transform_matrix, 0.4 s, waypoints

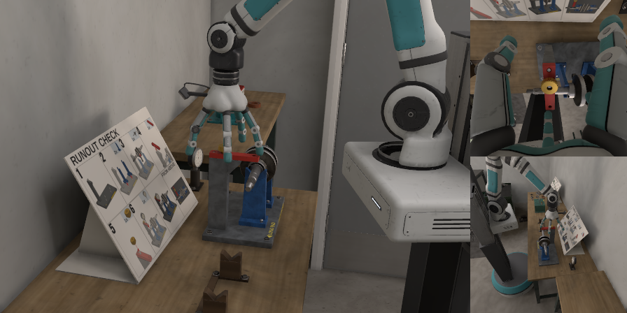R 419 -213 232, 0 0 -100, -95 -32 0, 153, tips 0 -85 148, 103 -33 137, 49 68 149, -50 68 149, -104 -34 137. Base. Camera 515 1033 657, -9 -94 -34, -100 9 3
matrix: 0.316 -0.949 -0.003 0.419 -0.949 -0.316 -0.001 -0.213 0.000 0.003 -1.000 0.232; gripper: 0.153; thumb: 0.000 -0.085 0.148; index: 0.103 -0.033 0.137; middle: 0.049 0.068 0.149; ring: -0.050 0.068 0.149; little: -0.104 -0.034 0.137
base: 0.000 0.000 0.000

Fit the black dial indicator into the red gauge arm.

matrix: 0.315 -0.949 -0.002 0.419 -0.949 -0.315 -0.002 -0.213 0.001 0.002 -1.000 0.239; gripper: 0.156; thumb: 0.000 -0.082 0.147; index: 0.113 -0.037 0.129; middle: 0.050 0.069 0.146; ring: -0.051 0.070 0.146; little: -0.112 -0.037 0.129
